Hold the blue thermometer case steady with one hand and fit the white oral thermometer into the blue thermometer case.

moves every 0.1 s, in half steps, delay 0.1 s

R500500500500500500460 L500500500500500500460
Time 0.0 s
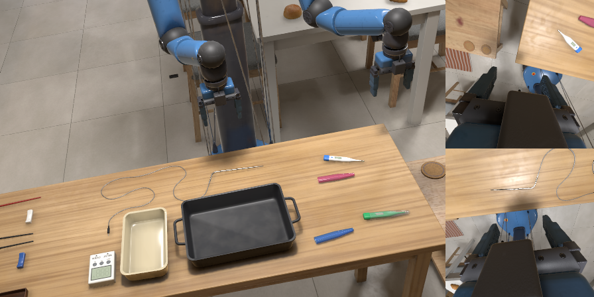C543 R469755554500600500402500481094e434722621 L598755569500600500402500481094e552717631

R510498498498496499460 L497496494498504499460
R527494496495488497460 L491488482496512500460
R547488493495478497500 L487482469491524500500
R566484489496470498500 L483476455489532499500
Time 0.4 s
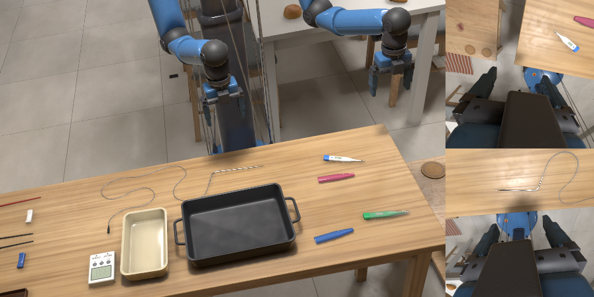C543 R475754553501600497404500472080e436721620 L596752565500600496400500491084e552716629

R576482488498466499472 L479474449488536501468
R578484489500466500500 L477472448486538502500
R575484489498466499500 L477472448486538502500
R575482489498464499500 L476472447487536503500
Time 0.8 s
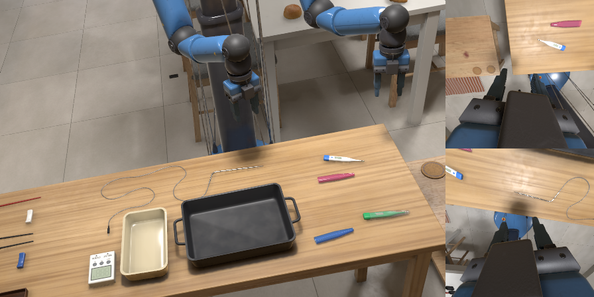C543 R492750550502600496415500448052e445718613 L592746553497599487402500519052e553714625

R575480489498464499500 L475470449487536504500
R577482490497466496500 L474470450487538504500
R578482489497466496500 L475470449488538505500
R578482489497464496500 L475472449489536508500
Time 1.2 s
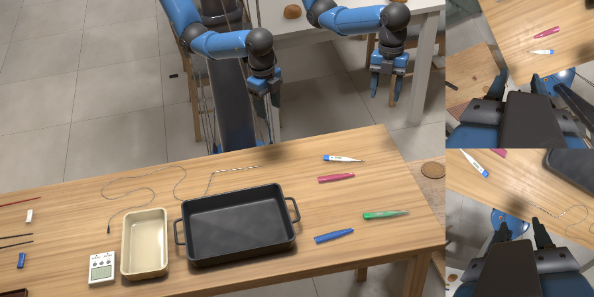C543 R509746548504600496432500427052e455713607 L586740541489597480412500547052e555711618

R576482488497466496500 L474472450489536508500
R577482490497466496500 L474470450489538508500
R577482490497466496500 L474470450489538508500
R575482489497466496500 L473470452490536511500
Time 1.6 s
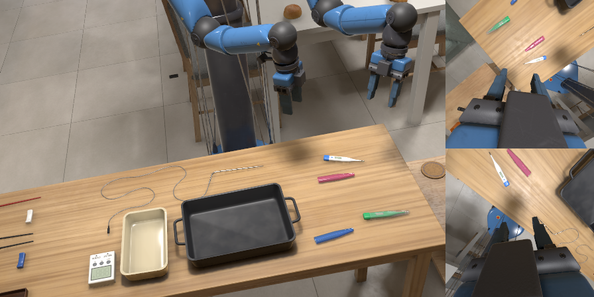C543 R527743546508600496454500411052e466705601 L580734530477595477429500570052e558704610

R570482491498466495500 L476472456493534510500
R563484492498470495500 L479474462494530508500
R551488493499478497500 L483480468494524508500
R539490495499484497500 L487484477495518506500
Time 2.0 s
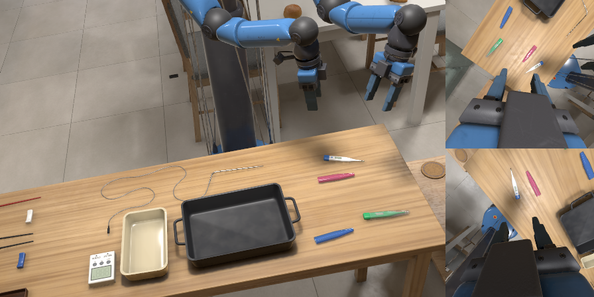C543 R541740544511599497474500403052e475697597 L576729521465591479447500585052e561697602

R523494499499490497500 L491490486496510503500
R509496500 L496494495499504502500
hold
R499498502500500500500
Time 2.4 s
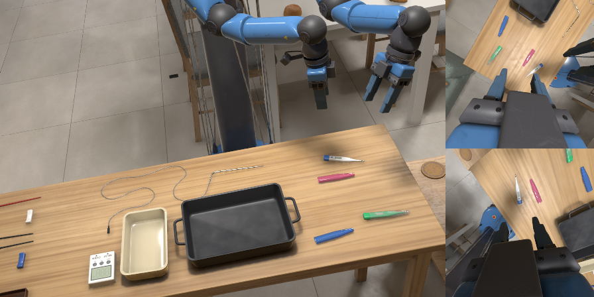C543 R544739544512599497479500402052e476694596 L575727519463590479451500587052e561695600

hold
R500500500
hold
R500502500 L500504500
R500510500e500512500 L500512500e500512500
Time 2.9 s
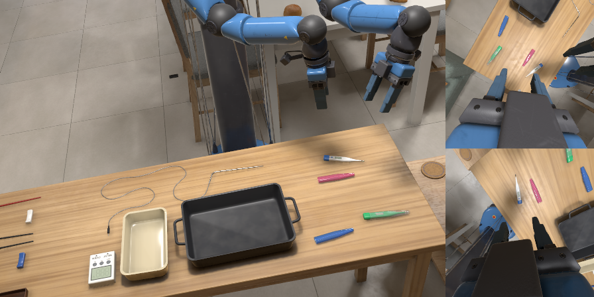C543 R544739544512599498479500402052e477694596 L575728519463590479451500587052e561695600

R499524502e500526500 L499522502e500526500
R499534502e500538500 L499534502e500536500
R500542500e500540500 L500544500e499542502
R500552500e497544501 L500552500e499544502
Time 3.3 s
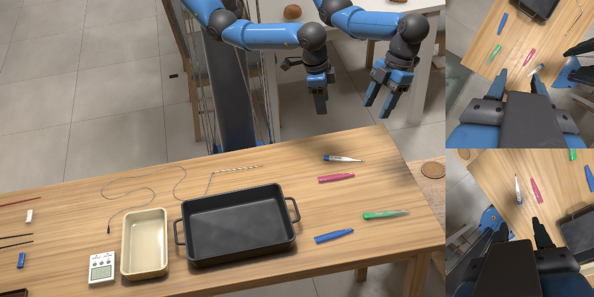C543 R544747544512599498479500402052e476702596 L575735519463590479451500587052e561702600

R500548500e499542502 L500546500e499542502
R500540500e500540500 L500540500e500540500
R500538500e500540500 L500536500e500540500
R499540502e500542500 L500538500e500540500
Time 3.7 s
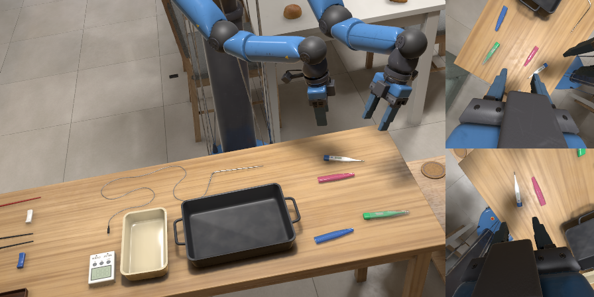C543 R544757544512599498479500402052e476711596 L575745519463590479451500587052e561712601

R499540502e500542500 L500540500e500542500
R500540500e500542500 L500540500e500542500
R500540500e500542500 L500540500e500542500
R500542500e500542500 L500542500e500542500
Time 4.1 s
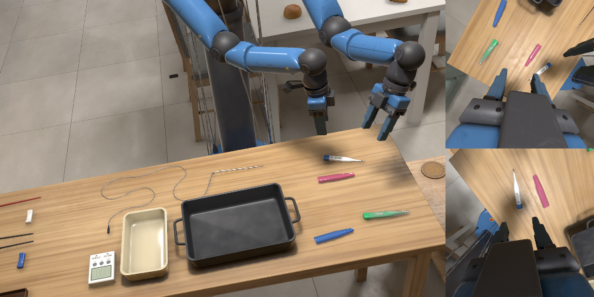C543 R544766544512599498479500402052e476720596 L575754519463590479451500587052e561721600

R500540500e500542500 L499540502e500542500
R500542500e500542500 L499542502e499542502
R500540500e500542500 L500540500e500542500
R499542502e500544500 L500542500e500542500
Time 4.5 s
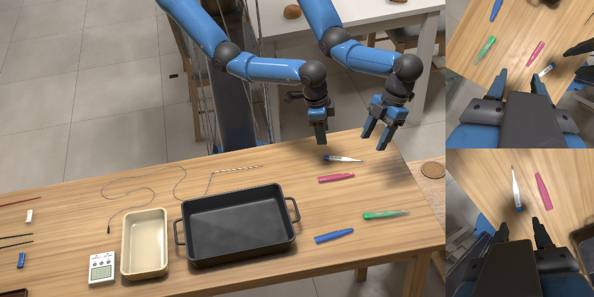C543 R544776544512599498479500402052e476730596 L575764519463590479451500587052e561730601

R500538500e500542500 L500538500e500542500
R500530500e500540500 L499532502e501540498
R500518500e500530500 L500518500e501528498
L500506500
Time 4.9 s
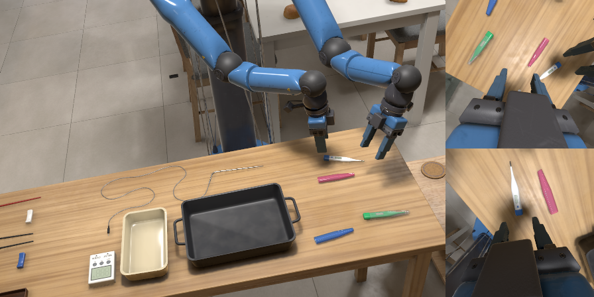C543 R544783544512599498479500402052e477738596 L575771519463590479451500587052e561738600

hold
R499500502
hold
hold
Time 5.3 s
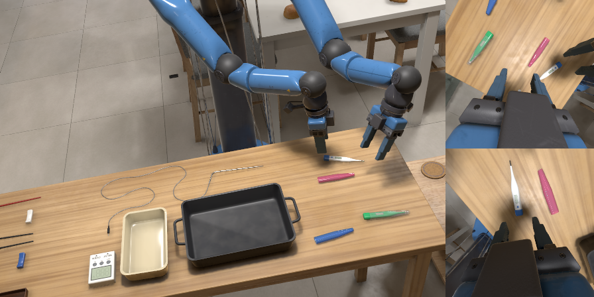C543 R544782544512599498479500402052e477738596 L575771519463590479451500587052e561738600

R500516500500500500488
R499534502
R501546503500502500500
R501550503
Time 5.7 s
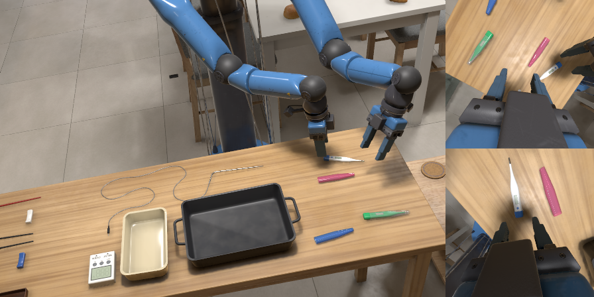C543 R544789544512599498478500402050e476739597 L575771519463590479451500587052e561738600

R502544501500502500500
R502534501
R502520501
R500512500
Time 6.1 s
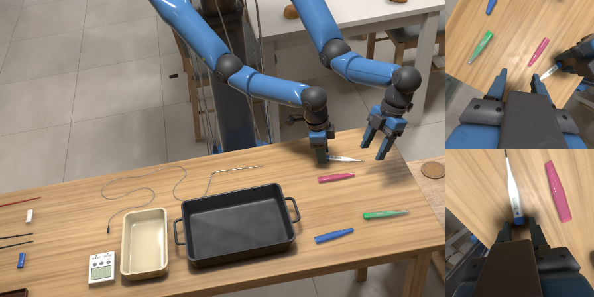C543 R544797544511599498477500403040e476739597 L575771519463590479451500587052e561738600

R500504500
hold
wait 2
R500500500498500499460
hold
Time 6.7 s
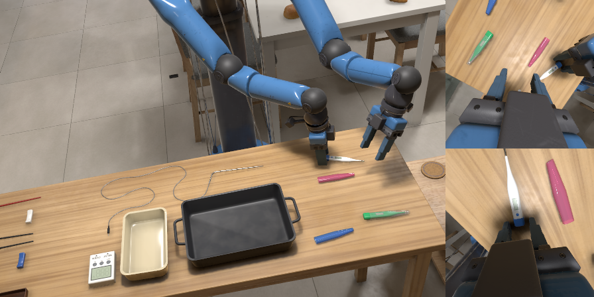C543 R544797544512599497477500403040e476739597 L575771519463590479451500587052e561738600

R500500500500500500500
hold
hold
hold
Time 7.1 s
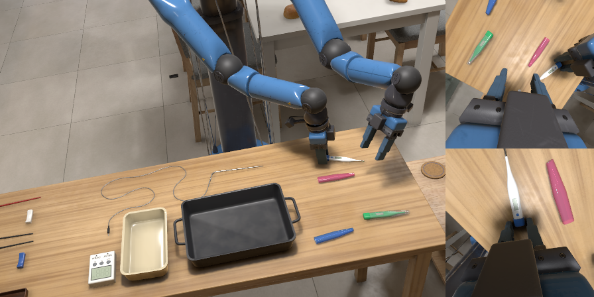C543 R544797544512599497477500403021e476739597 L575771519463590479451500587052e561738600

hold
hold
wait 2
R497478501
R494454499
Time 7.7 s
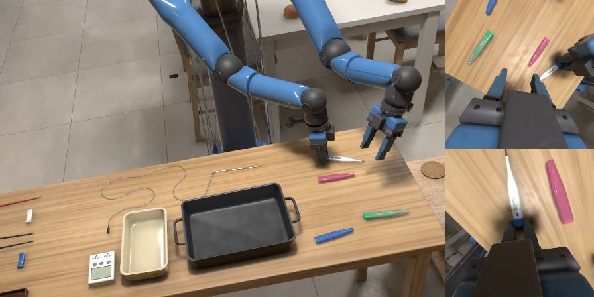C543 R544796544512599497477500403020e476740597 L575771519463590479451500587052e561739600

R488432494500498500500
R478418486502496501500 L496500500
R459422474501492503500 L485500499500504500500
R441438462501488503500 L472500497500506500500
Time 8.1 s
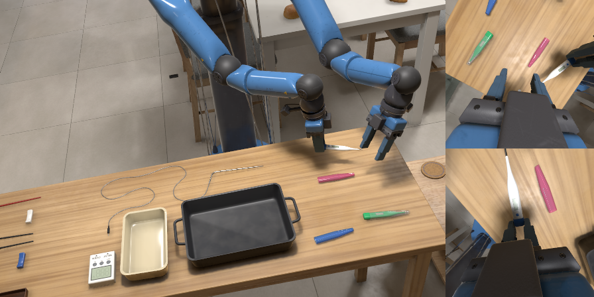C543 R539779541512599497481499402020e474739595 L574771519462590480452500588052e561739600

R426464455501486503500 L456502493500508500500
R418482449501484503500 L442504490501512498500
R417494448501484503500 L438502490501512498500
R417498448501484503500 L437502492500512500500
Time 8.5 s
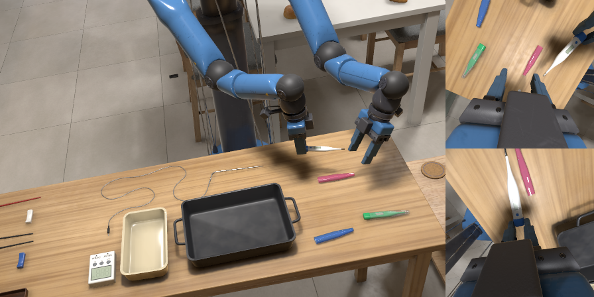C543 R522774530510599499492500400020e467740589 L562772517462591483459500591052e556740599

R417498448500484504500 L438504493499512502500
R418496449500486504500 L439502491500512500500
R418498449498486504500 L439502491500512500500
R417498448498484504500 L438504493500512500500
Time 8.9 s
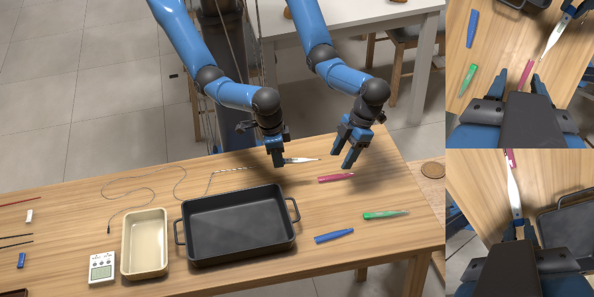C543 R504774518508600500504500400020e459739583 L548772515460591487467500595052e550740597

R417498448501484503500 L438504493500512500500
R418498449501484503500 L439502491498512499500
R426498455498486504500 L446502492498512499500
R437498461498488504500 L454502494499510502500
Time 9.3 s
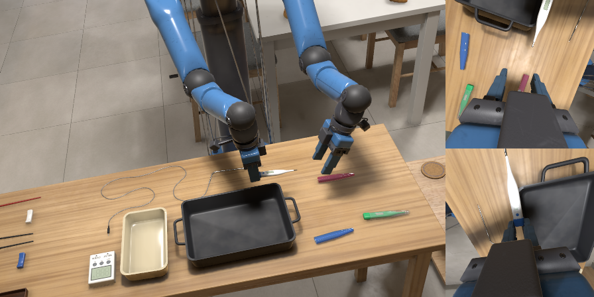C543 R486774507506600501516500401020e452737576 L535774513460591490476500597052e544740595

R452498471499492502500 L464500495499506502500
R465498480499494502500 L475500496500504500500
R483498489 L488500498
L496498500500502500500
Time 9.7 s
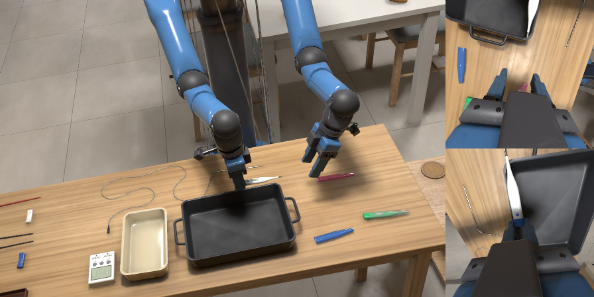C543 R478773501504600501521500402020e449735573 L529774512459591491480500598052e541739594

R500498500
hold
hold
B501500500
B504500501
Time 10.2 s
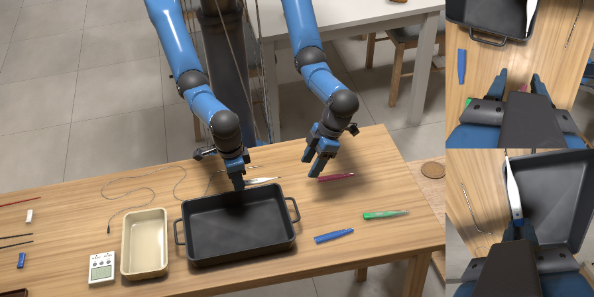C543 R478773501504600501521500402020e449735573 L529774512459591492481500598052e541739594

B508500502
B512499503
B516499503
R499502497 B520500504
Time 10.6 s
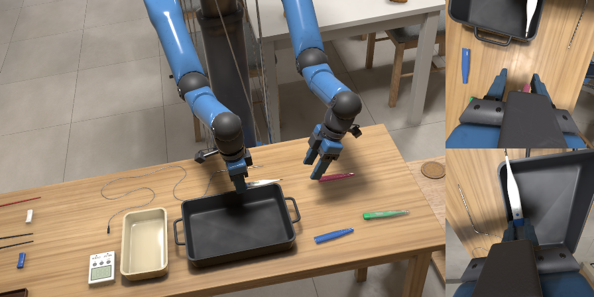C543 R480773497504600501522500402020e451735568 L531773508459591491480500598052e543739589

B523500505
B525499505
B527499506
L500500500 B529499506
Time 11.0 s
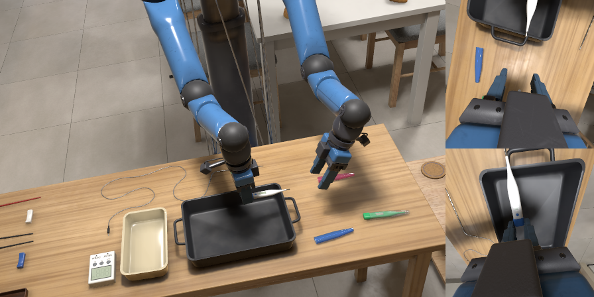C543 R485773486504600501523500403020e454735557 L536774497459591491478500598052e546739579

B530499506
B530499506
B530499507
B529499507
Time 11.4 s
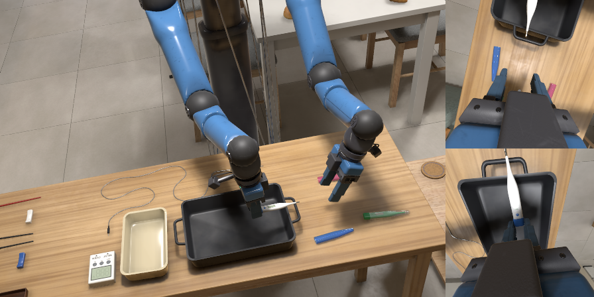C543 R491773472504600501525500403020e458735543 L541774485459591490476500597052e550739568

B527500506
B525500505
B523499505
B520499504
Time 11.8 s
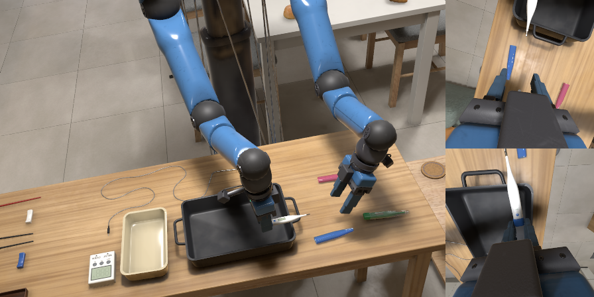C543 R496773462504600501527500404020e463735532 L547774475460591489475500597052e553739558

B516500503
B512500503
B509499502
hold
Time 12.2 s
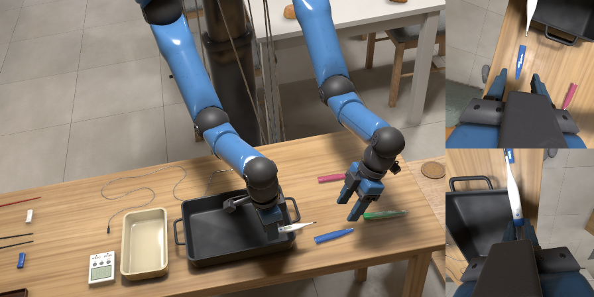C543 R499773456504600502528500404020e465735526 L549774470460591489474500597052e555739553

hold
hold
hold
hold
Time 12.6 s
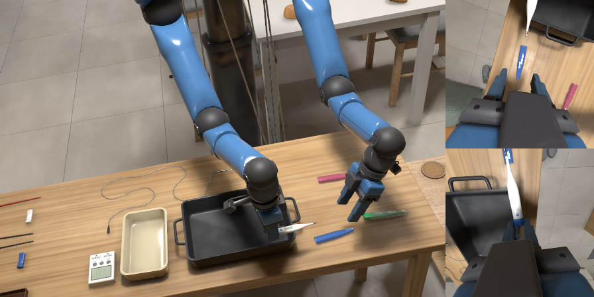C543 R499773456504600501528500404020e465735526 L549774470460591489474500597052e555739553

hold
R499502502499500502500 L494518499500500500488
R498504503499500506500 L484536500
R499506506498502508500 L477552500500502500500
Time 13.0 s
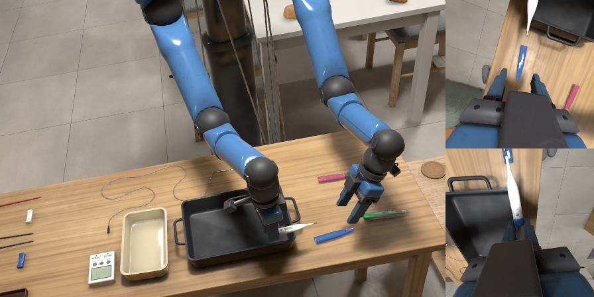C543 R498774456502600501528500404020e465735526 L547778470460591489474500597050e554740553

R498506508497502510500 L473558498
R498508508498502511500 L471560498500502500500
R499508506499502509500 L472556497
R497506505499502506500 L474546496
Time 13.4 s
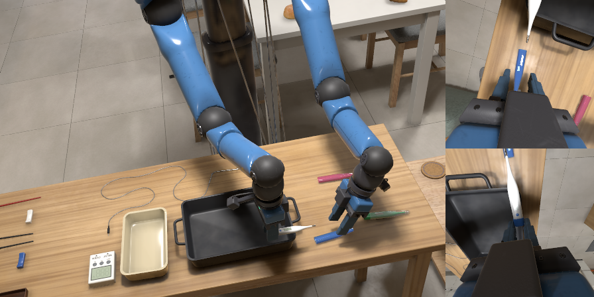C543 R498776458495600499526501403020e467736528 L541791469459591490475500597040e551741554

L477532495499502502500
R498500503499500502500 L485520498
L491510499
hold
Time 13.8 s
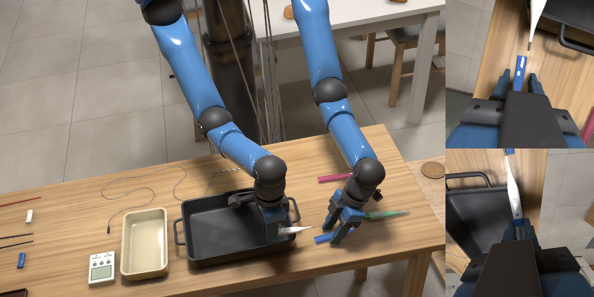C543 R498776458493600498526500403020e467737529 L538796468459590490476500597040e550741553

hold
hold
R500500500 L500500500500498500460
hold
hold
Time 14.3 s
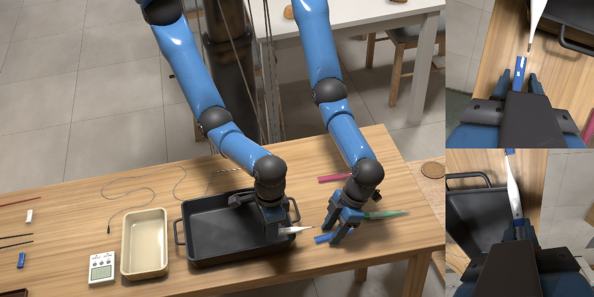C543 R498776458493600498526500403020e467737529 L538796468459590489475500597040e550741554

hold
hold
hold
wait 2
L500486500500500504500
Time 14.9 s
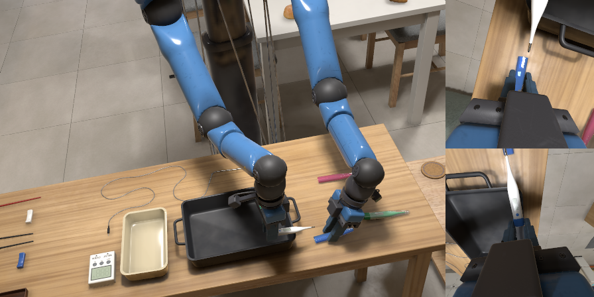C543 R498776458493600498526500403020e467737529 L538796468459590489475500597020e550741554

L502470501498500511500
L510462503497500517500
L516462505495500523500
L517468503494498522500
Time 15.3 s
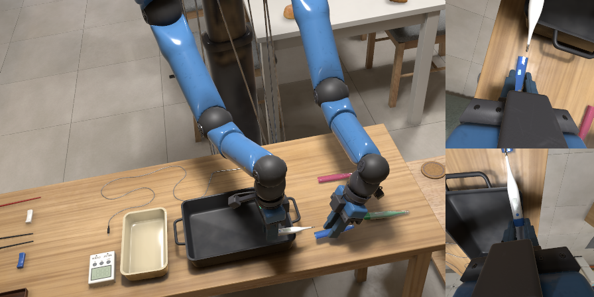C543 R498776458493600498526500403020e467737529 L539790469450586488475500597020e553741555

L517476503494498517500
L511486505497500512500
L505492503
L502496501501500503500
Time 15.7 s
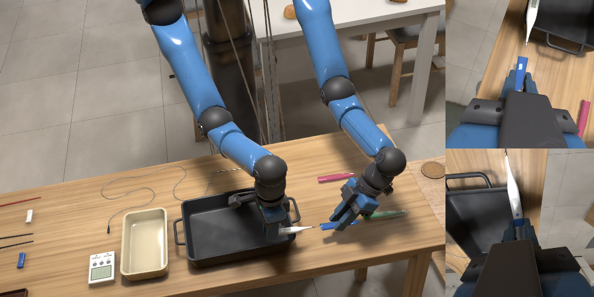C543 R498776458493600498526500403020e467737529 L542786470441579485475500597020e556742556

hold
hold
R511502505
R521506508499500502500
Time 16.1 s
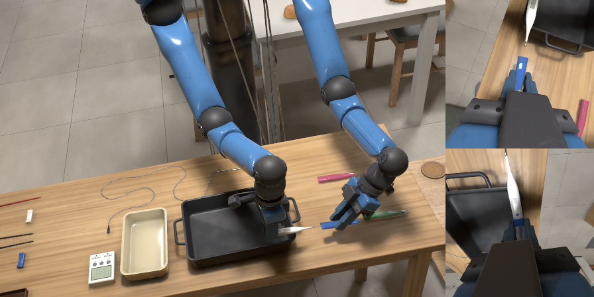C543 R498776458493600498526500403020e467737529 L542785470440579485475499597020e557742556

R528508508
R531506507
R531506507
R534508509
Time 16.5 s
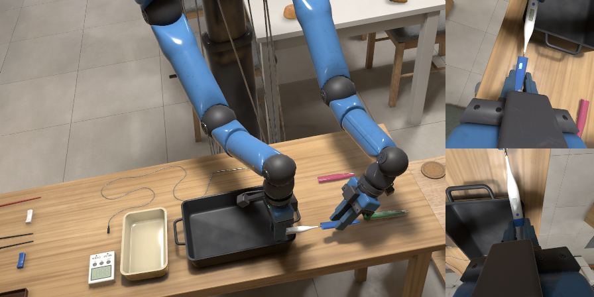C543 R504778460492600498526500403020e471736529 L542785470440579485474499597020e557742556

R536508510
R539508510
R539508510
R538508511 L500500500
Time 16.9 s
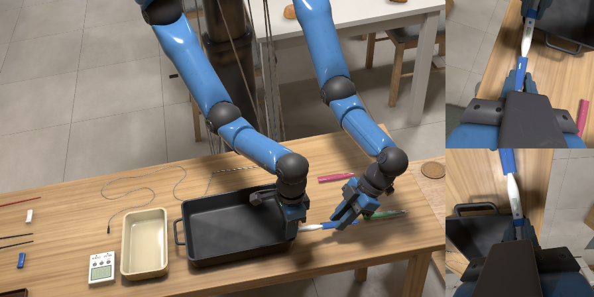C543 R512780462492600498526500403020e475733530 L542785470440579485474499597020e557742556

R539508510
R539508510
R540510511501500498500
R540510511
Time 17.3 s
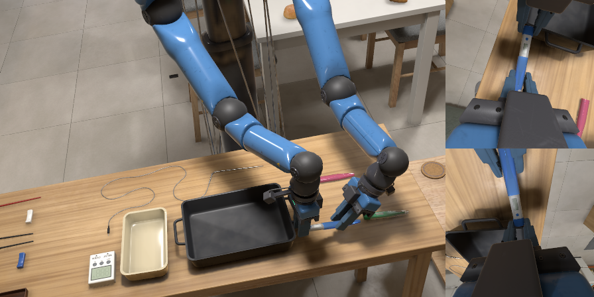C543 R520782464492600498526500403020e479730530 L543786470441579485474499597020e557742556

R538508511
R533508511
R525506508
R519504507
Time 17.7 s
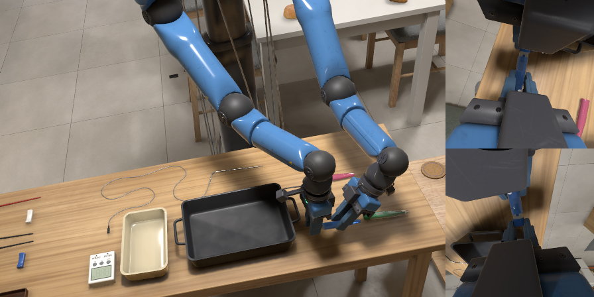C543 R527784466492600498525500403020e483727530 L543786470441579485474499597020e557742556

R511502505
R508502502
hold
hold
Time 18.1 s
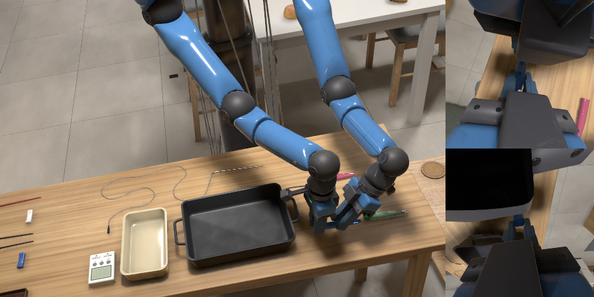C543 R529784466492600498525500403020e484726530 L543786470441579485474499597020e557742556

R499498502
R493498500
R493498500
hold
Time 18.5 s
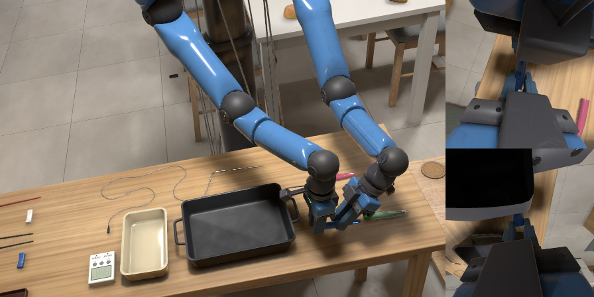C543 R528784466492600498525500403020e483727530 L542786470441579485474499597020e557742556

hold
hold
R502512501501500494500 L500506500500500496500
R502524501503500488500 L500516500502500489500
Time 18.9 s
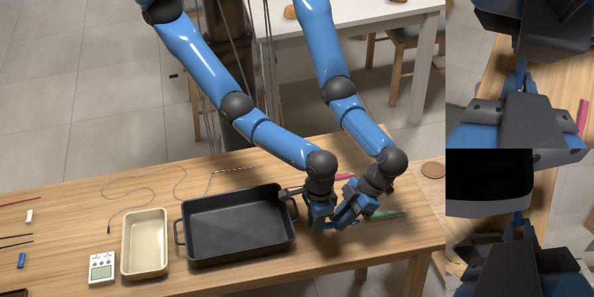C543 R528785466494600498525500403020e482728530 L542786470442580485475499597020e556742556

R499534502505500484500 L498524499502500485500
R499540502504500482500 L498528499503500483500
R502540501504498482500 L498528499504500482500
R502536501503498483500 L500524500503500483500
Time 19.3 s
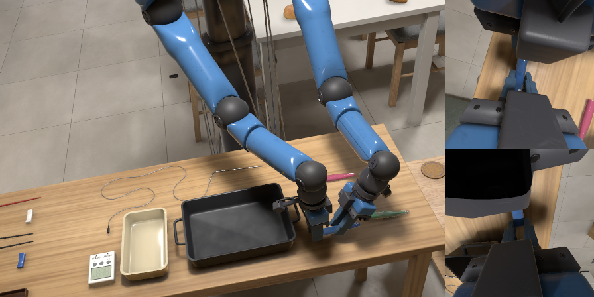C543 R528793466507600502525500403020e478732530 L542792470453587488475500597020e554742555

R502528501502500489500 L498518499502500489500
R501520503501500494500 L497514501
R501510503 L497508501
R502506501
